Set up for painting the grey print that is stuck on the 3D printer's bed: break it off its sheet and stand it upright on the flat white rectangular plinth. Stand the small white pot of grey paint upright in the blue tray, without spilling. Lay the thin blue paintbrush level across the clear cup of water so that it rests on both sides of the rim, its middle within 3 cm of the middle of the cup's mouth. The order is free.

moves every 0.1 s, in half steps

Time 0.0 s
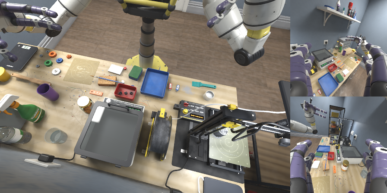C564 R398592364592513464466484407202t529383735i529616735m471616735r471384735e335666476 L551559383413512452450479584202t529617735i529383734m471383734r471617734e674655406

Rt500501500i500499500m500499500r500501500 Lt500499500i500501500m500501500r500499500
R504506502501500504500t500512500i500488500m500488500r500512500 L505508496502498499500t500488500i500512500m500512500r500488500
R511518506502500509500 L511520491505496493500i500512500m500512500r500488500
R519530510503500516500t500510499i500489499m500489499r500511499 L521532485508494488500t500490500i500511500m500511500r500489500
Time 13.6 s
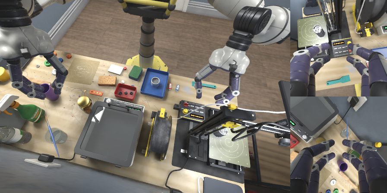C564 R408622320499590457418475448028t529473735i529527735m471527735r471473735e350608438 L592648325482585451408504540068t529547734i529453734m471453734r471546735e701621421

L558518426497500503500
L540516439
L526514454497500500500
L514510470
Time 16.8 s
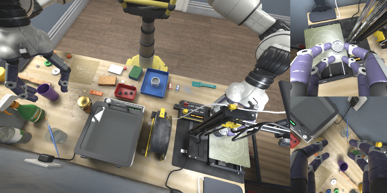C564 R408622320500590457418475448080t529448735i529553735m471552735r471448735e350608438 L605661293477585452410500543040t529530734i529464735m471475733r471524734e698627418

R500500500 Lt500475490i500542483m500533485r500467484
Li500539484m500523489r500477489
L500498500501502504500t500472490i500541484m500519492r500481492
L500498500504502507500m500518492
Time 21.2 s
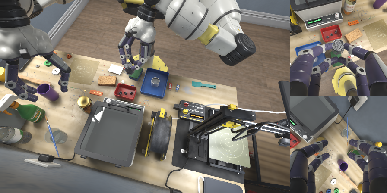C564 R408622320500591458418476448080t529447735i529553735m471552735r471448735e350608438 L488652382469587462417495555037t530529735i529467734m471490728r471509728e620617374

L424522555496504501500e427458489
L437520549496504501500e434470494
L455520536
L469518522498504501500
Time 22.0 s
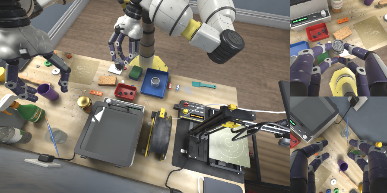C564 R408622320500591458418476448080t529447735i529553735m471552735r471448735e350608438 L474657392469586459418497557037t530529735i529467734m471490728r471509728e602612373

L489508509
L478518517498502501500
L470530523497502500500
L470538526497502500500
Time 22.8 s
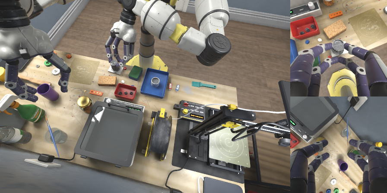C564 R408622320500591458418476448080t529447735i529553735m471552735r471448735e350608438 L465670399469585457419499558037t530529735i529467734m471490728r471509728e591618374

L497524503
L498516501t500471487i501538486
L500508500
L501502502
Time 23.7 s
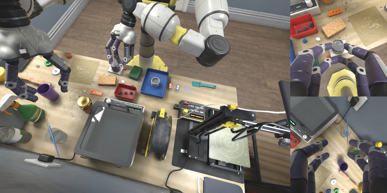C564 R408622320500591458418476448080t529447735i529553735m471552735r471448735e350608438 L465673400468585457419499559038t530529734i529465736m471489728r471510729e591620374

Lt500503500i500497500m500497500r500503500
Lt500505499i500496499m500495500r500505500
Lt500517500i500485499m500475504r500526504
Lt500517500i500484499m500471505r500530505
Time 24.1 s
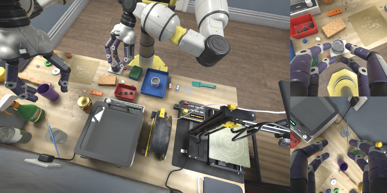C564 R408622320500591458418476448080t529447735i529553735m471552735r471448735e350608438 L465673400468585457419499559061t530541734i529455735m471474731r471525731e591620374

Lt500510501i500492500m500475505r500526505
Li500501500m500486502r500514502
Lr500507501
Lm500496501
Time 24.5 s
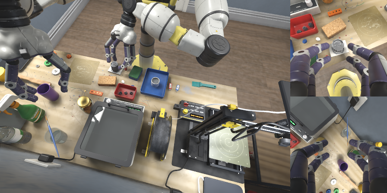C564 R408622320500591458418476448080t529447735i529553735m471552735r471448735e350608438 L465673400468585457419499559069t530547735i529452735m471455734r471545734e591620374

L501492502
L504480505
L504468507
L504458507
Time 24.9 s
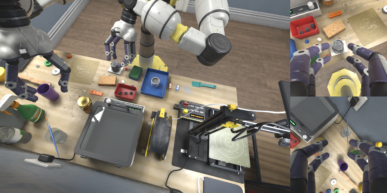C564 R408622320500591458418476448080t529447735i529553735m471552735r471448735e350608438 L466668401468584457419499559069t530547735i529453735m471453735r471546734e591618374

L504442507e493452498
L505426506e496414498
L504420505e496408501
L503418503e497422503
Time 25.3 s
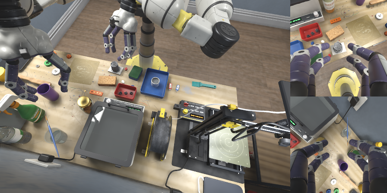C564 R408622320500591458418476448080t529447735i529553735m471552735r471448735e350608438 L467653402468584457419499559069t530547735i529453735m471453735r471546734e590603373

L500420500502500499500e501408507
L499426498e507410508
L497438497e504438507
L500458497
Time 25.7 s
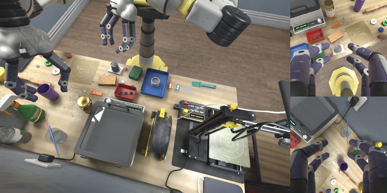C564 R408622320500591458418476448080t529447735i529553735m471552735r471448735e350608438 L466638402468585457419499559069t530547735i529453735m471453735r471546734e591587375

L500478497
L499492498
hold
hold
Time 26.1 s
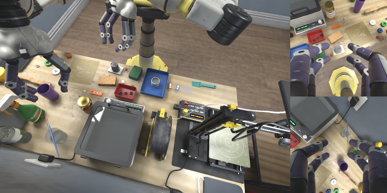C564 R408622320500591458418476448080t529447735i529553735m471552735r471448735e350608438 L466636402468585458419499559069t530547735i529453735m471453735r471546734e591585375

hold
hold
hold
hold
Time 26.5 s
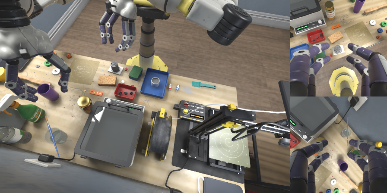C564 R408622320500591458418476448080t529447735i529553735m471552735r471448735e350608438 L466636402468585457419499559069t530547735i529453735m471453735r471546734e591585375

hold
hold
hold
hold
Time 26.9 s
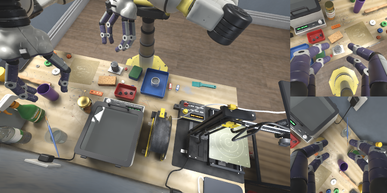C564 R408622320500591458418476448080t529447735i529553735m471552735r471448735e350608438 L466636402468585457419499559069t530547735i529453735m471453735r471546734e591585375

done
